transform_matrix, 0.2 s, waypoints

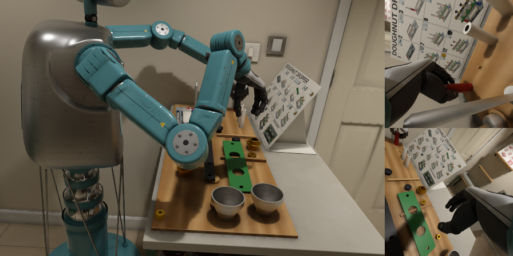R 469 -321 224, -1 -1 -100, 100 8 -1, 42, tips 15 18 124, 21 75 125, 4 75 125. L 744 180 82, 24 42 -88, -86 50 0, 17, tips 15 -28 124, 22 -60 126, 4 -61 125. Base. Camera -11 -1029 532, 36 84 -41, 93 -37 7
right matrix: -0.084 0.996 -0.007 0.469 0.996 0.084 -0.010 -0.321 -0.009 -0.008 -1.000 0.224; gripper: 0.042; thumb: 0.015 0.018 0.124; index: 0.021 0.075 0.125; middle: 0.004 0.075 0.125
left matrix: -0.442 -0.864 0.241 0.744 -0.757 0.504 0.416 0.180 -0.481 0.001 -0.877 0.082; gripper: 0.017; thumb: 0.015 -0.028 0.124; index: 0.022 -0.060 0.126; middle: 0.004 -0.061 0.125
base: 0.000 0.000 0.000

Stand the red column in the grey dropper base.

right matrix: -0.084 0.996 -0.006 0.469 0.996 0.084 -0.010 -0.321 -0.009 -0.007 -1.000 0.224; middle: 0.004 0.076 0.125
left matrix: -0.442 -0.864 0.242 0.744 -0.757 0.504 0.416 0.181 -0.482 0.001 -0.876 0.101; gripper: 0.002; thumb: 0.018 -0.055 0.115; index: 0.020 -0.043 0.119; middle: 0.004 -0.052 0.122
